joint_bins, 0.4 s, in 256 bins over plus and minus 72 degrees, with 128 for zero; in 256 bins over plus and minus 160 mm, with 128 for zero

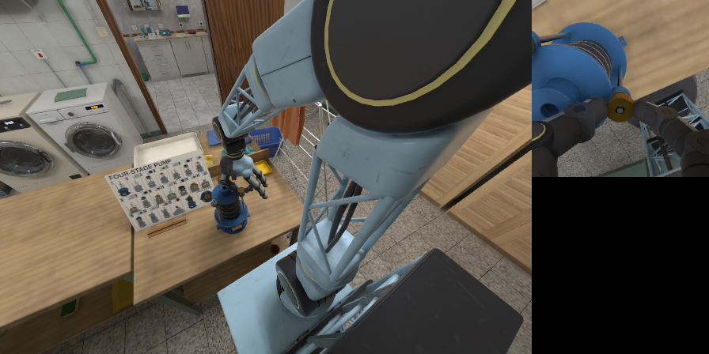R joints 1 -3 3 134 0 49 126, 450 16 1074, -1 0 -100, -56 -83 0, 24, tips 0 -25 176, 30 97 175, 0 22 178, -30 99 175. Torso joints 481. Base. Camera 9 163 1631, 58 -35 -73, -51 -86 0

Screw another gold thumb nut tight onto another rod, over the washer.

129 128 130 128 128 128 164 43 128 120 130 128 132 126 128 140 132 128 130 127 128 128 128 128
